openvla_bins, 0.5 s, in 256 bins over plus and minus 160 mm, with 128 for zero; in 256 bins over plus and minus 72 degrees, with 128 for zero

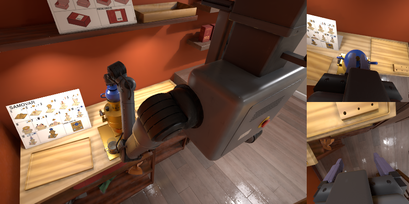R 283 34 1143, -10 64 76, 89 -29 36, 94. L -235 -108 896, -35 15 93, 88 -30 38, 15. Base. Camera 1732, 3 -74 -67

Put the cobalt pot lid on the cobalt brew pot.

128 128 128 128 128 128 255 128 134 134 127 128 128 24 128 128 128
